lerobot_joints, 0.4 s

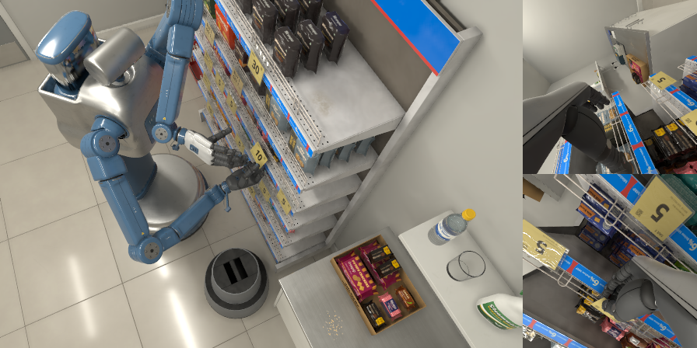R joints 41 38 -87 106 -101 -48 -38, 649 12 977, 33 33 89, 63 63 -46, 0, tips 21 57 176, 33 74 177, 8 73 177, -14 58 83, -30 58 75. L joints 151 -9 -116 127 63 -89 62, 572 -77 1252, 73 65 -20, -67 74 -5, 136, tips 21 16 175, 30 -148 177, 6 -149 178, -18 -150 173, -40 -147 146. Torso joints 345. Camera 881 -805 2550, -12 44 -89, 94 33 4
{"right_j1.pos": 41.2, "right_j2.pos": 38.2, "right_j3.pos": -87.0, "right_j4.pos": 106.1, "right_j5.pos": -100.8, "right_j6.pos": -48.4, "right_j7.pos": -37.6, "right_grip.pos": 0, "right_thumb_x.pos": 20.8, "right_thumb_y.pos": 57.1, "right_thumb_z.pos": 175.9, "right_index_x.pos": 33.1, "right_index_y.pos": 74.1, "right_index_z.pos": 176.8, "right_middle_x.pos": 7.9, "right_middle_y.pos": 73.0, "right_middle_z.pos": 176.9, "right_ring_x.pos": -13.8, "right_ring_y.pos": 58.2, "right_ring_z.pos": 82.8, "right_little_x.pos": -30.5, "right_little_y.pos": 57.7, "right_little_z.pos": 75.0, "left_j1.pos": 151.3, "left_j2.pos": -8.8, "left_j3.pos": -115.6, "left_j4.pos": 127.0, "left_j5.pos": 63.3, "left_j6.pos": -89.3, "left_j7.pos": 61.5, "left_grip.pos": 100, "left_thumb_x.pos": 21.4, "left_thumb_y.pos": 15.5, "left_thumb_z.pos": 175.3, "left_index_x.pos": 29.9, "left_index_y.pos": -148.5, "left_index_z.pos": 177.0, "left_middle_x.pos": 5.7, "left_middle_y.pos": -149.0, "left_middle_z.pos": 177.9, "left_ring_x.pos": -17.8, "left_ring_y.pos": -149.9, "left_ring_z.pos": 172.6, "left_little_x.pos": -39.9, "left_little_y.pos": -147.0, "left_little_z.pos": 145.9, "t1.pos": 345.5}

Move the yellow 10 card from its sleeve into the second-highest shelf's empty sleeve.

{"right_j1.pos": 42.7, "right_j2.pos": 39.3, "right_j3.pos": -87.2, "right_j4.pos": 104.1, "right_j5.pos": -103.0, "right_j6.pos": -49.8, "right_j7.pos": -33.4, "right_grip.pos": 0, "right_thumb_x.pos": 23.1, "right_thumb_y.pos": 74.0, "right_thumb_z.pos": 169.9, "right_index_x.pos": 31.5, "right_index_y.pos": 67.7, "right_index_z.pos": 175.1, "right_middle_x.pos": 8.0, "right_middle_y.pos": 68.1, "right_middle_z.pos": 173.5, "right_ring_x.pos": -14.7, "right_ring_y.pos": 60.7, "right_ring_z.pos": 79.9, "right_little_x.pos": -30.9, "right_little_y.pos": 59.4, "right_little_z.pos": 72.4, "left_j1.pos": 151.3, "left_j2.pos": -8.7, "left_j3.pos": -115.7, "left_j4.pos": 127.0, "left_j5.pos": 63.3, "left_j6.pos": -89.3, "left_j7.pos": 61.5, "left_grip.pos": 100, "left_thumb_x.pos": 21.4, "left_thumb_y.pos": 15.5, "left_thumb_z.pos": 175.3, "left_index_x.pos": 29.9, "left_index_y.pos": -148.5, "left_index_z.pos": 177.0, "left_middle_x.pos": 5.7, "left_middle_y.pos": -149.0, "left_middle_z.pos": 177.9, "left_ring_x.pos": -17.8, "left_ring_y.pos": -149.9, "left_ring_z.pos": 172.6, "left_little_x.pos": -39.8, "left_little_y.pos": -147.0, "left_little_z.pos": 145.9, "t1.pos": 345.3}
